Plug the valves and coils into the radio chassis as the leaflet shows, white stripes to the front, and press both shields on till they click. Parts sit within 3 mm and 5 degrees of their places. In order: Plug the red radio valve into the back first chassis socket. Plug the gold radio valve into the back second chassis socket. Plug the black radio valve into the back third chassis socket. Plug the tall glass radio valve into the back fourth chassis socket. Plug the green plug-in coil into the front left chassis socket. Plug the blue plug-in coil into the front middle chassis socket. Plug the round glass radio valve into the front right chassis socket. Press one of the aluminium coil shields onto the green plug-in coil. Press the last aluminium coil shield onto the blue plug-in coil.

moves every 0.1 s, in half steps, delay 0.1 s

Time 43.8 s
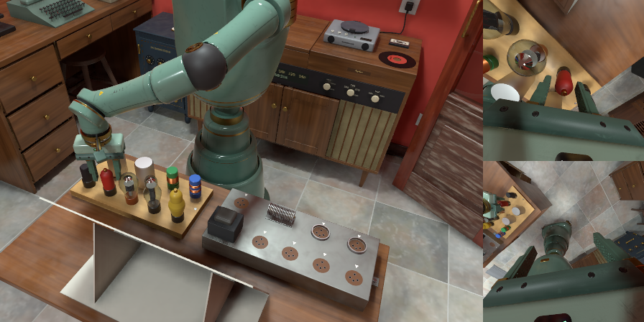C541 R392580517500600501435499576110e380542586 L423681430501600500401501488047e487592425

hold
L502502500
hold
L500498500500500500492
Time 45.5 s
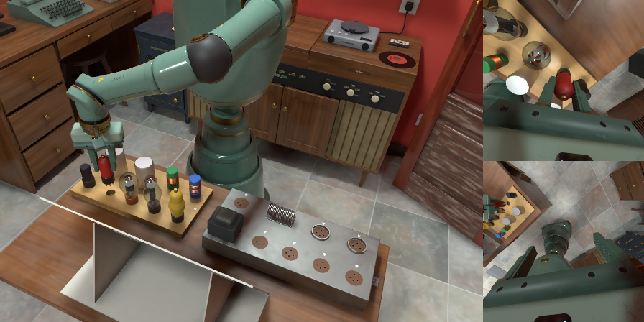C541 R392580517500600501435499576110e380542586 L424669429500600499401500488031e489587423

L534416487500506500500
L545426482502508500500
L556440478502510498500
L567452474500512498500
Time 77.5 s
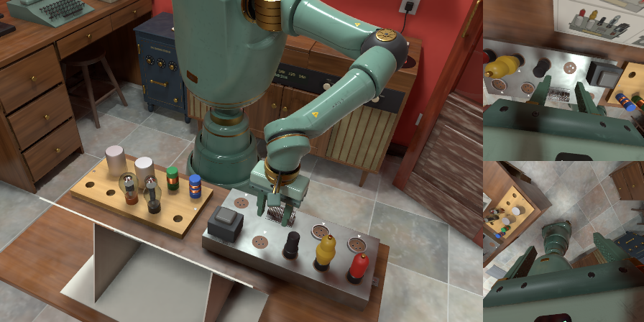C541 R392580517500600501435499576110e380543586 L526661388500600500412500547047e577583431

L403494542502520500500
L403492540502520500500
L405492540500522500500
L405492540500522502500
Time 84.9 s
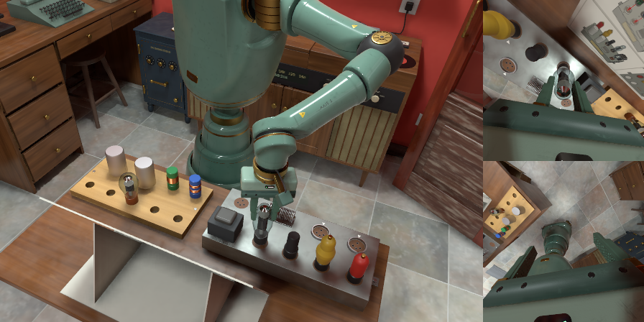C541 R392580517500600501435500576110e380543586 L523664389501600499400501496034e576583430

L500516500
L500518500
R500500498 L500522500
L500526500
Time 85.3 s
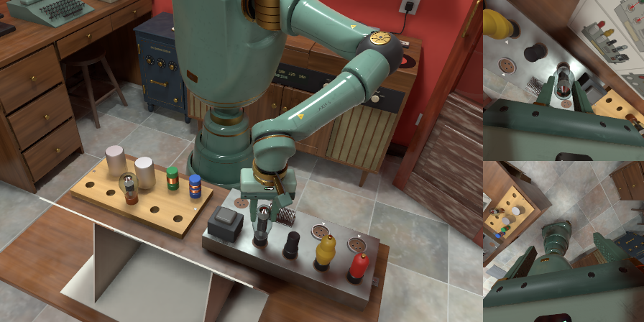C541 R392580518500600501435500576110e380543586 L523665389501600499400501496034e575584430

L500526500
L500500498500500500500
L500500500
hold
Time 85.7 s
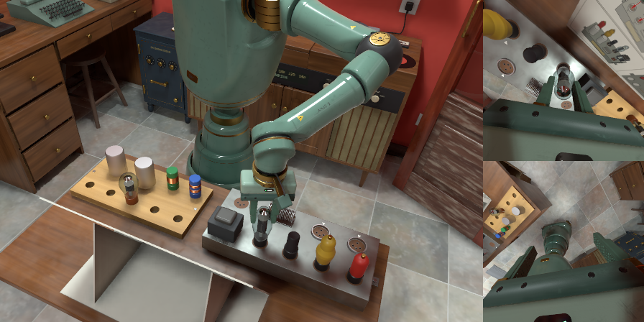C541 R392581517500600501435499576110e380543586 L523666388501600498400501496034e575584430

hold
hold
hold
L500502502502500500514
hold
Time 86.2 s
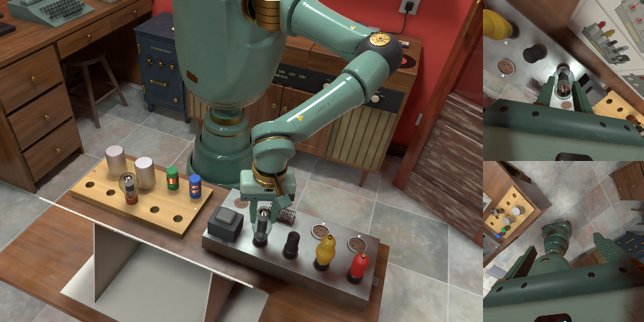C541 R392580517500600501435499576110e380543586 L523666388501600498400501496034e575584430

hold
hold
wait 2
L500484500
L500464502
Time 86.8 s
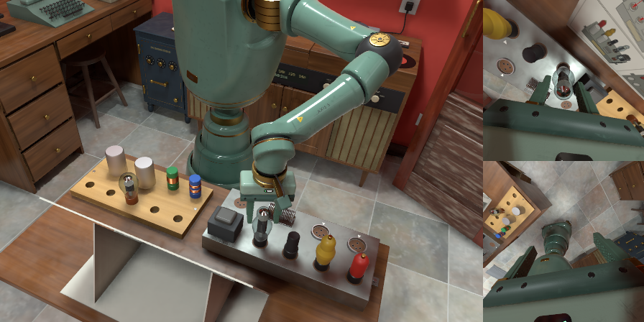C541 R392581517500600501435499576110e380543586 L523666389501600499400501496048e575584430

L495442507
L486426514
L472432524500498500500
L458450534
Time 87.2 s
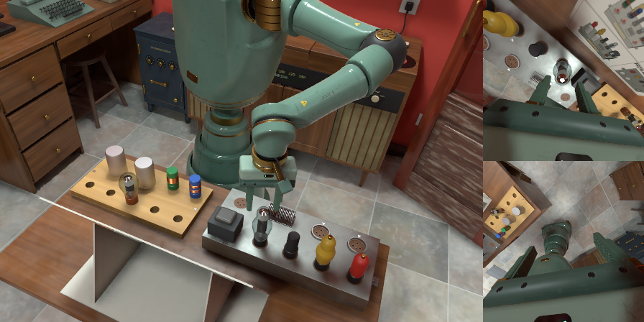C541 R392580517500600501435499576110e380543586 L521653391501600499400501496048e577582432

L444472548502498500500
L430488560502498500500
L424508565502496500500
L419522569
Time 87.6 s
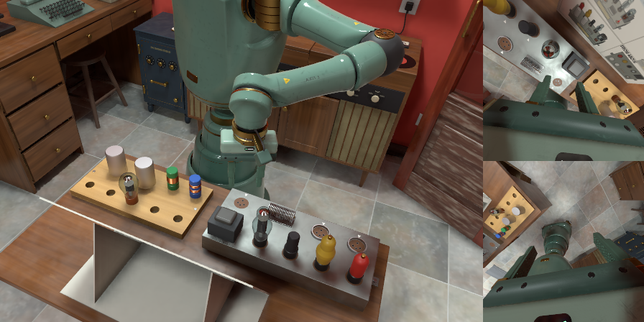C541 R392581517500600501435499576110e380543586 L510648400501600499400501494048e574582429

L419532571502496500500
L421538569
L421542569500498502500e426518465
L421542569500496502500e420520468
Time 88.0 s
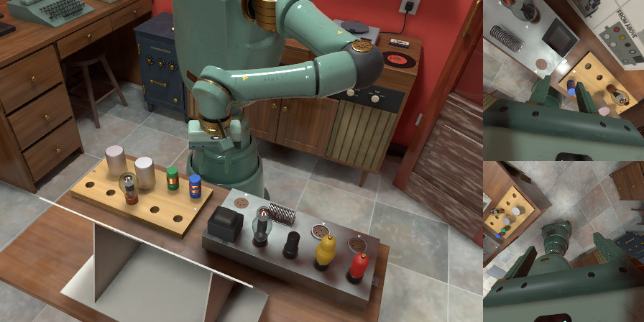C541 R392580517500600501435499576110e380543586 L492654415501600500400501491048e562586421

L423542567e415522471
L423546567502498502500
L426546562502496502500
L435546557
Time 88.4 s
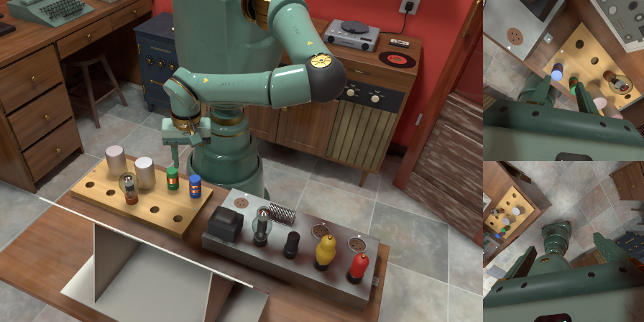C541 R392581517500600501435499576110e380543586 L475664429500600500401500489048e543591415

L456540540500498502500
L477530521
L493516505
hold
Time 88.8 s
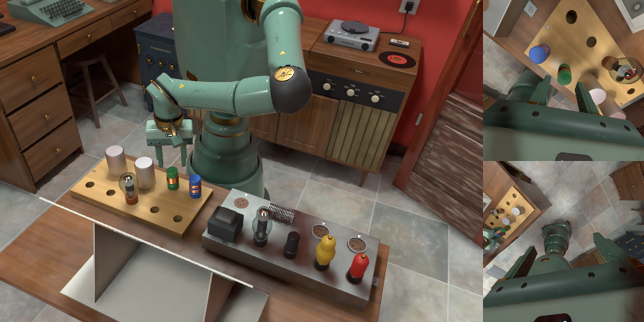C541 R392581517500600501435499576110e380543586 L465673438500600500401500487048e529597414

hold
L500498500
L500500500
L500510500
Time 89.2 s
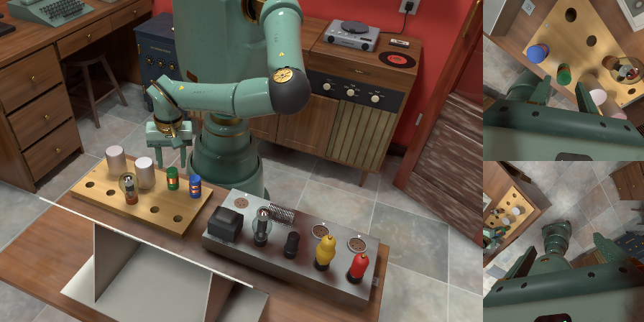C541 R392581517500600501435499576110e380543586 L465674438500600500401500487048e529598414

L500520500
L500536500
L500546500
L500540500
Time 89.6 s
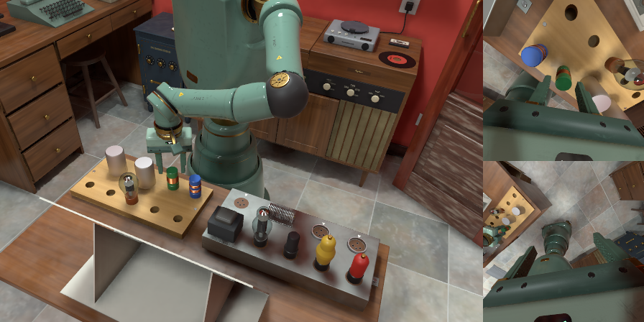C541 R392581517500600501435499576110e380543586 L464681438500600500401500487048e528602415

L500526502
hold
L502502502
hold
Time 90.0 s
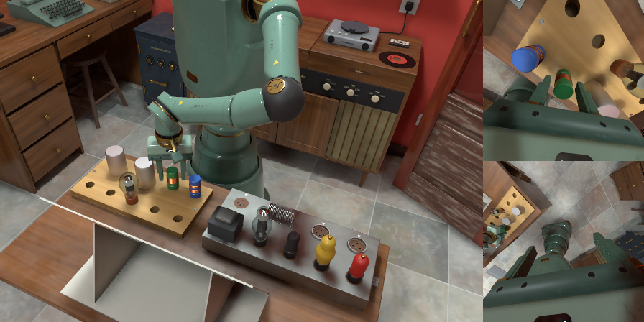C541 R392581517500600501435499576110e380543586 L464684438500600500401500487048e527604416

L502500500500500500492
hold
L500498500500500500492
hold
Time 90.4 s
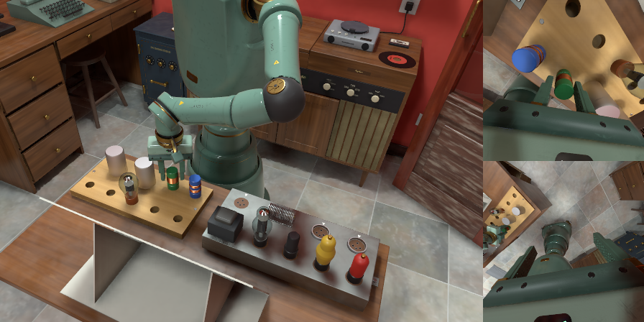C541 R392581517500600501435499576110e380543586 L465685438500600500401500487032e527604416

L500500500500500500492
hold
hold
hold
L500486500500500500492
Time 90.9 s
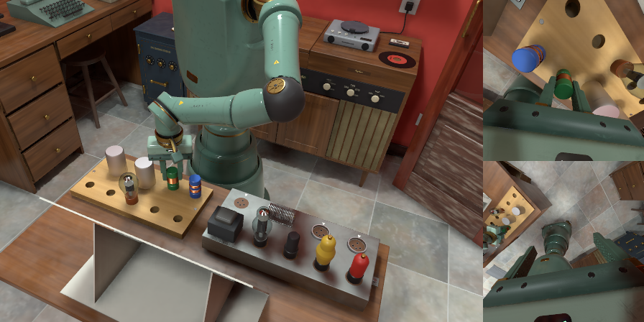C541 R392581517500600501435499576110e380543586 L464684438500600500401500487030e527603416

L502468500
L504440499
L511420496500502500500
L524418491500504500500
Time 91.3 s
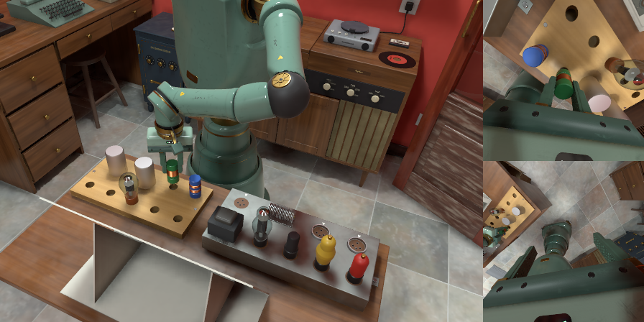C541 R392581517500600501435499576110e380543586 L465675438499600500401499488030e529600415

L537428485500506498500
L552440477500510498500
L567450472500512498500
L584462466500514498500
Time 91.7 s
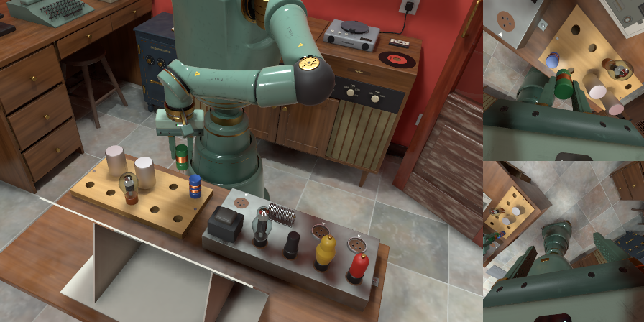C541 R392581517500600501435500576110e380543586 L474661434499600500400499493030e539591414

L595474460500516500500
L599486458500516500500
L601496458500516498500
L602502457500518498500
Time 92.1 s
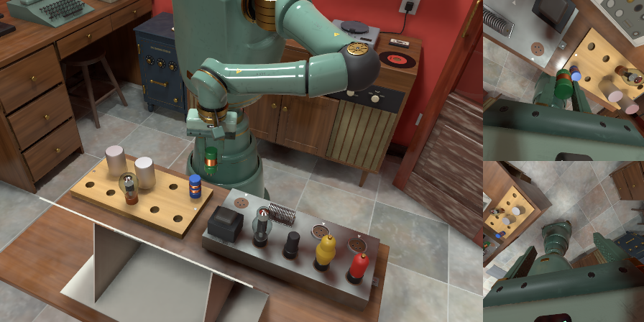C541 R392581517500600501435500576110e380543586 L497656424499600500400499507030e567585424

L599504458500518498500
L600506456500516500500
L602508457500516500500e566484562
L601508458498518498500e554490559
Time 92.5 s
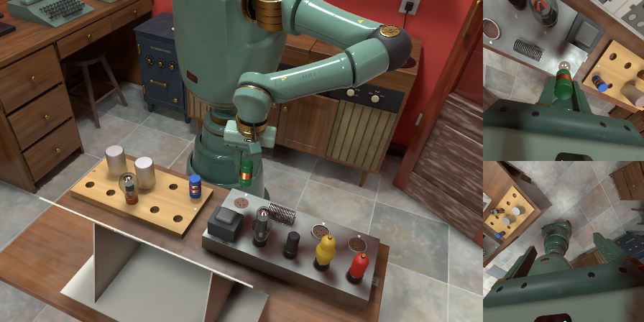C541 R392581517500600501435500576110e380543586 L516657416499600501402499518030e580581434

L599506458498518498500e546492555
L599506458500516500500e537492550
L602506457500516500500e530498545
L600508456500518500500
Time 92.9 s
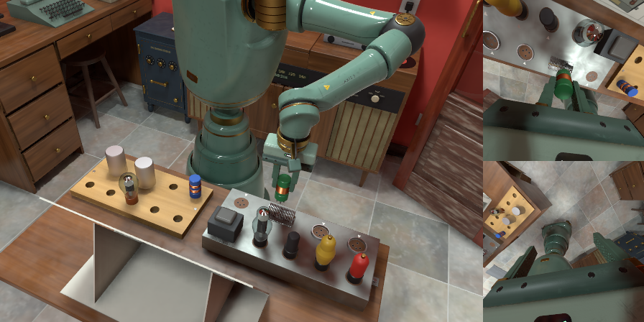C541 R392580517500600501435500576110e380543586 L538659407499600501405499530030e591579446

L599508458498518498500
L599508458498518498500e515506524
L599512458498518500500e511512520
L597518460500516500500e505512509
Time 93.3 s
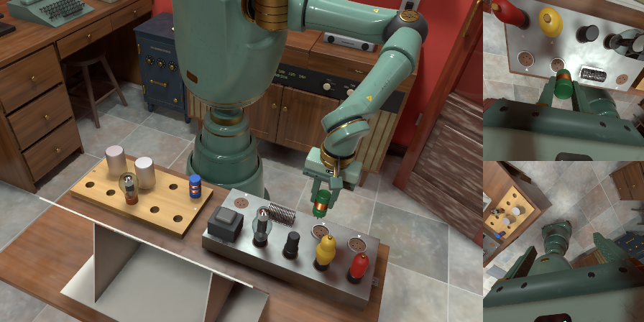C541 R392580517500600501435500576110e380543586 L559661398499600501410499543030e595580453

L595522460500516498500e500516500
L578528463498514498500
L559534472498512498500
L533534485
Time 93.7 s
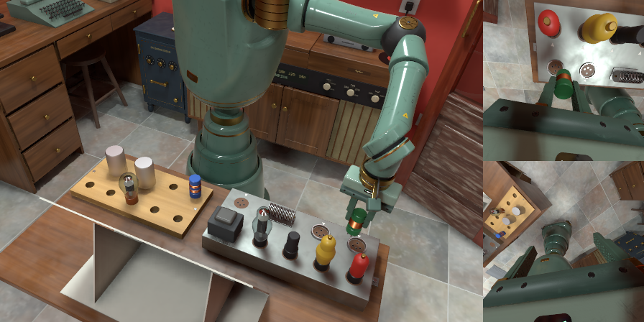C541 R392580517500600501435499576110e380543586 L578667390499600502415498552030e595583454

L511530494
L500518498
hold
hold
